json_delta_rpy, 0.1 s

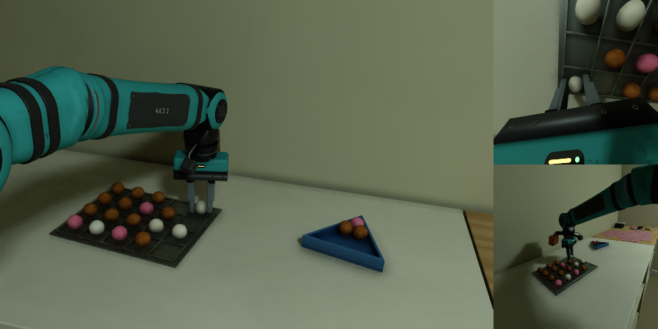R 888 140 24, 0 0 -100, -58 81 0, 27. Camera 166 -444 558, 76 50 -42, 56 -83 5

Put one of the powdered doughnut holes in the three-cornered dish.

{"arm": {"position": {"x": 1.1, "y": -1.7, "z": 11.4}, "grip": 0.24}}
